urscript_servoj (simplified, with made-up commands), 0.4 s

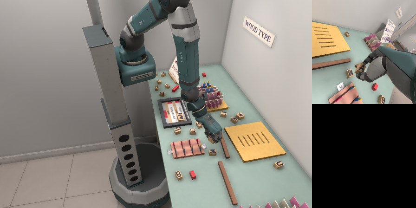R joints 69 45 126 -32 7, 248 -443 115, 9 -2 -100, 26 -96 5, 15, tips 15 26 124, 15 67 125, 7 44 63. Torso joints 817. Base. Camera -164 -880 824, 26 71 -66, 92 -38 -5
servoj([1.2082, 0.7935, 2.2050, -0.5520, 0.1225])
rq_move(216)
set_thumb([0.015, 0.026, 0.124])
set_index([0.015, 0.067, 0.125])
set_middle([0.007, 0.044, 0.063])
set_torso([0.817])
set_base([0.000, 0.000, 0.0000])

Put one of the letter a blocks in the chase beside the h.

servoj([1.2173, 0.7753, 2.2808, -0.6074, 0.1236])
rq_move(253)
set_thumb([0.016, 0.045, 0.119])
set_index([0.018, 0.049, 0.119])
set_base([0.000, 0.000, 0.0001])
